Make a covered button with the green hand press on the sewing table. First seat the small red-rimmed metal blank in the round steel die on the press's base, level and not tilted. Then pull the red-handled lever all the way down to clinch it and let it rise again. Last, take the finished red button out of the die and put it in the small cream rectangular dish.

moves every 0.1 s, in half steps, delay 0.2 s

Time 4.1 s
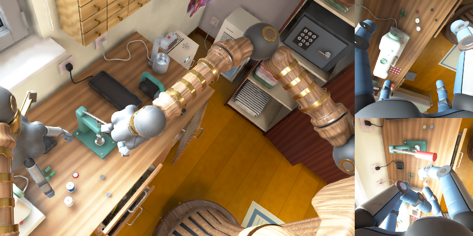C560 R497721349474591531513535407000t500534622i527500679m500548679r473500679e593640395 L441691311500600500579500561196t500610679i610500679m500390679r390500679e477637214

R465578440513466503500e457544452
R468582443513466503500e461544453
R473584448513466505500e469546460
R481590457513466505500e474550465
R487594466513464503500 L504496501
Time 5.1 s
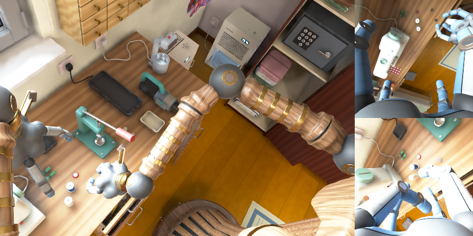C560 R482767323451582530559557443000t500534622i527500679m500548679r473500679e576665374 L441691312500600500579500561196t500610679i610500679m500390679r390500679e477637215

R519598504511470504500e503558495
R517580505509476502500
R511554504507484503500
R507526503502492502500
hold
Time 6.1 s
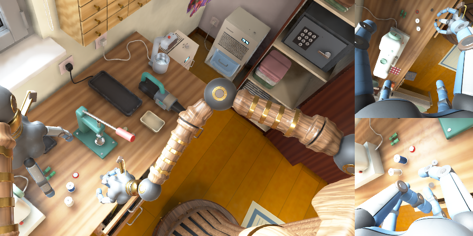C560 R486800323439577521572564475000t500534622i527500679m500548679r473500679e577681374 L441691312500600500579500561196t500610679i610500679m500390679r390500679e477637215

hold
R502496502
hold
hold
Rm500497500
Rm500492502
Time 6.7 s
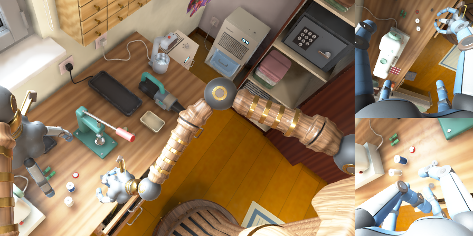C560 R485800323439577521572564475000t500534622i527500679m500548679r473500679e577681374 L441691312500600500579500561196t500610679i610500679m500390679r390500679e477637215

Rm500492501
Rm500483494
Rm500483494
Rm500483493
Rm500484492
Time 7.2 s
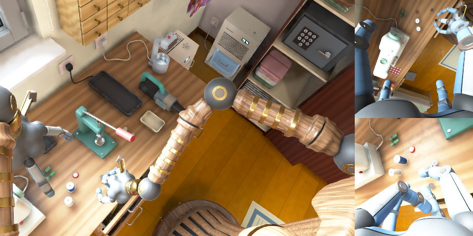C560 R485800323439577521572564475000t500534622i527500679m500539679r473500679e577681374 L441691312500600500579500561196t500610679i610500679m500390679r390500679e477637215

Rm500484491
Rm500485491
Rm500486490
Rm500486489
Rm500487489
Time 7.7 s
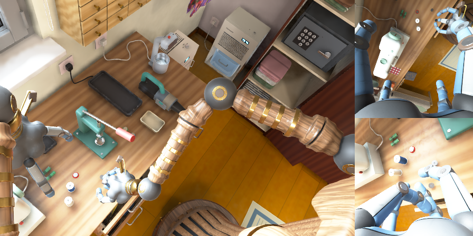C560 R485800323439577521572564475000t500534622i527500679m500513667r473500679e577681374 L441691312500600500579500561196t500610679i610500679m500390679r390500679e477637215

Rm500488488
R500502502500498500500m500488488
R486516511500492502500m500489487e504522501
R468534523501486504500m500489487e517550511
R454548534501480504500m500490487e518556508
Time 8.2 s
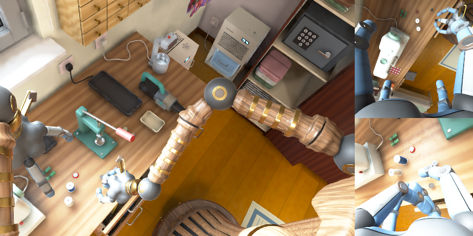C560 R485800323439577521572564475000t500534620i527500679m500499653r473500679e577681374 L441691312500600500579500561196t500610679i610500679m500390679r390500679e477637215

R445558542499474506500m500490487e517554503
R444556544499470506500t500501502m500490487e524564507
R447552542499468506500t500501502m500490487e520562500
R453544539500468508500m500491487
R458536533500468508500m500491487
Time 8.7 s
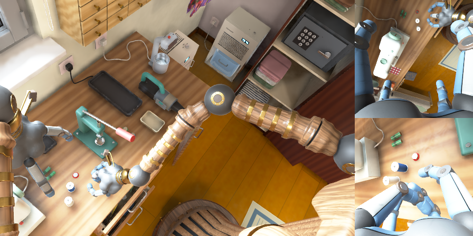C560 R472813332434575509574567490000t500533618i527500679m500495646r473500679e582695376 L441691312500600500579500561196t500610679i610500679m500390679r390500679e477637215

R467528525499474506500t500501504m500491487
R475518519501480506500m500491487
R488508511501488504500m500491487
Rt500500505
hold
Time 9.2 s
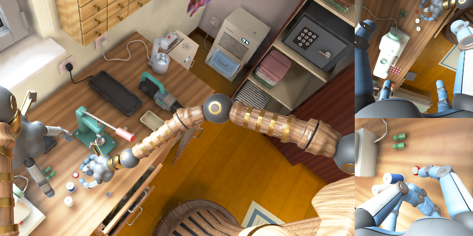C560 R460823339430571492571570508000t500534617i527500679m500494641r473500679e583703372 L441691312500600500579500561196t500610679i610500679m500390679r390500679e477637215

Rt500500504
hold
L504498499
Rm500492489
Rt500500505
Rt500500506
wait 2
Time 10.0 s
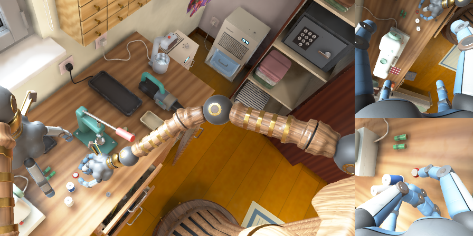C560 R460824340430571490570571510000t500535616i527500679m500494639r473500679e583704372 L441691312500600500579500561196t500610679i610500679m500390679r390500679e477637215

R494508499t500499504m500497496
R484518499t500498501m500497496
R481520498
R484514499m500497496
R490512500
R496510499t500500503
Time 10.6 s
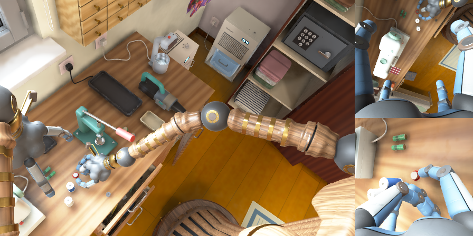C560 R456827340430571490570571510000t500534615i527500679m500494640r473500679e581707365 L441691312500600500579500561196t500610679i610500679m500390679r390500679e477637215

Rt500500504
Rt500500505m500499498
Rt500500505
Rt500500505
Rt500500505i498500500r502500500
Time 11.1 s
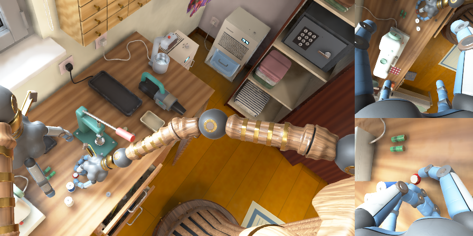C560 R454829340430571490570570510000t500534615i527500679m500493640r473500679e580709360 L441691312500600500579500561196t500610679i610500679m500390679r390500679e477637215

Rt500499502
Ri498500500r502500500
Ri498500500m500498498r502500500
Ri498500500r502500500
Ri498500500r502500500
Rt500500503i498500500r502500500
Rt500500504i498500500m500499498r502500500
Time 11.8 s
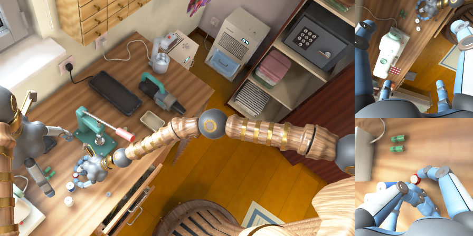C560 R454829340430571490571570510000t500534615i524500679m500494641r476500679e580708360 L441691312500600500579500561196t500610679i610500679m500390679r390500679e477637215

Rt500500505i498500500m500499499r502500500
Ri498500500r502500500
Rt500499502i498500500m500499498r502500500
Ri498500500r502500500
Ri498500500r502500500
Ri498500500m500499499r502500500
Ri498500500r502500500
Rt500500503i498500500r502500500
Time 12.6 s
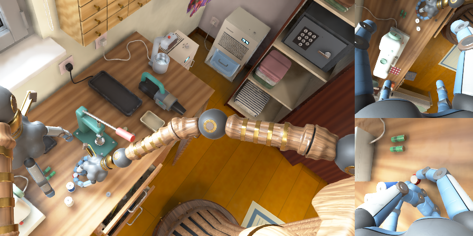C560 R454829340430571490571570510000t500534615i521500679m500494641r479500679e580708360 L441691312500600500579500561196t500610679i610500679m500390679r390500679e477637215

Rt500500504
Rt500500505i498501500r502501500
hold
Ri498502500r502502500
Rt500499502i497502499r503502499
Ri496502499r504502499
hold
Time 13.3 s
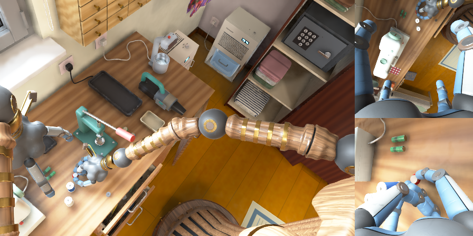C560 R454829340430571491570570510000t500535616i519500680m500495643r481500680e580708360 L441691312500600500579500561196t500610679i610500679m500390679r390500679e477637215

hold
R506498499i497501499r503501499
R506496499t500500503
R506492499t500500504m500499499
R510486500500504500500t500500505
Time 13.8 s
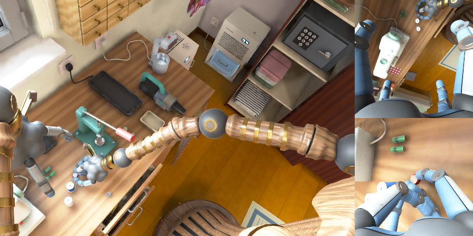C560 R454829340430571490570571510000t500534616i519501680m500494642r481501680e580709360 L441691312500600500579500561196t500610679i610500679m500390679r390500679e477637215

R519476504500510500500
R530472506500514502500t500499502
R536474517501522504500
R539480531501528506500
R539482539502532508500
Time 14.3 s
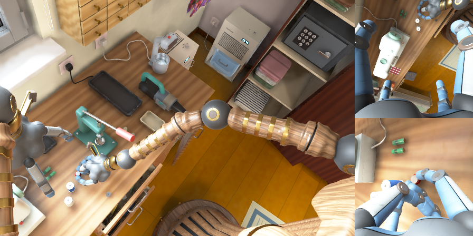C560 R458824341429570497570571504000t500535616i519501680m500495644r481501680e582706368 L441691312500600500579500561196t500610679i610500679m500390679r390500679e477637215

R541484540502536508500
R542486542502536508500
R543488548504536509500
R548492553504536509500
R551494557504536507500
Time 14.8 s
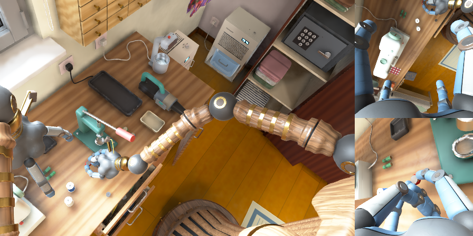C560 R468819353427565520563576483000t500534616i519501680m500495643r481501680e591710380 L441691312500600500579500561196t500610679i610500679m500390679r390500679e477637215

R555496560504534507500
R556496562504530507500
R548498551501524506500
R537500539501518504500
R521500522502512502500
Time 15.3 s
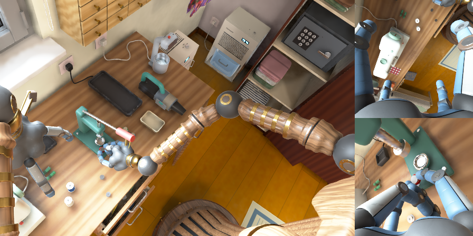C560 R482818369432560543551580468000t500534616i519501680m500495643r481501680e601717387 L441691312500600500579500561196t500610679i610500679m500390679r390500679e477637215

hold
hold
hold
R491498508e488494492
R481500516
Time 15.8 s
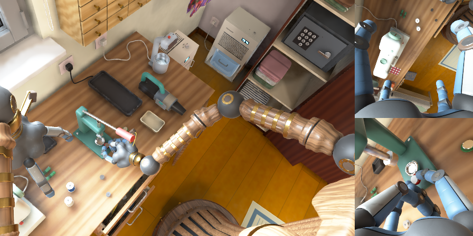C560 R485818373435559548547581465000t500534616i519501680m500495643r481501680e603718388 L441691311500600500579500561196t500610679i610500679m500390679r390500679e477637214

R475500519
R475500516
R477500517
R479502517
R488504511
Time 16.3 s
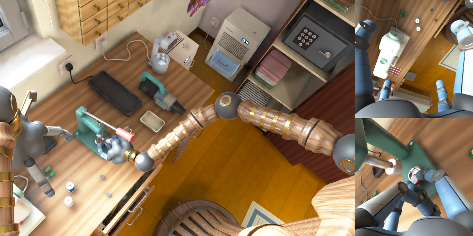C560 R479819378435559548547581465000t500534616i519501680m500495643r481501680e600718386 L441691312500600500579500561196t500610679i610500679m500390679r390500679e477637215

R495506505
R500504502
hold
Rt500499502
Rt500499501i497501499
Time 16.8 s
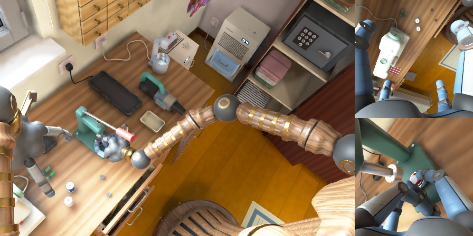C560 R476820380435559548547581465000t500534616i519501680m500495643r481500680e599718383 L441691312500600500579500561196t500610679i610500679m500390679r390500679e477637215

Ri502500500r498500500
Rt500499502
Rt500500503
Ri502501500r498501500
Rt500500504
Rt500500505
Ri502502500r498502500
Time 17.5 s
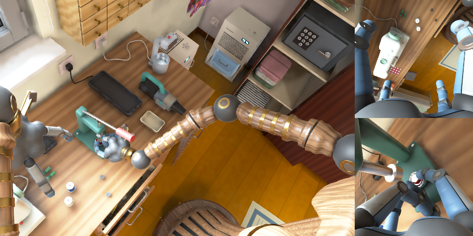C560 R476820380435559548547581465000t500534616i519500680m500495643r480500680e599718383 L441691312500600500579500561196t500610679i610500679m500390679r390500679e477637215

Rr498502500
Rt500499502r498502500
Ri502502500r498502500
Rt500498501
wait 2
R513490493t500501506i512499503r491499502
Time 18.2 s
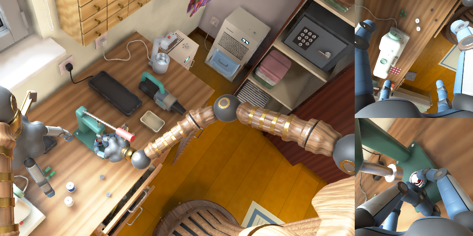C560 R476820380435559548547581465000t500534616i521501679m500495643r478501679e599718383 L441691312500600500579500561196t500610679i610500679m500390679r390500679e477637215

R525480484i513499504r488499503
R539476471i511498502r489498502
R545478452i504499499r496499499e507494513
R523478452500500500500r500500498
R501484473i499500498r501500498
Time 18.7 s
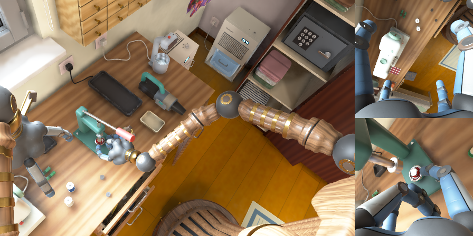C560 R482817375435559548547581465000t500535617i533500682m500496644r467500682e601717387 L441691312500600500579500561196t500610679i610500679m500390679r390500679e477637215

Rt500499504
R500498500i500500499r500500499
hold
Rt500499505
R499494494
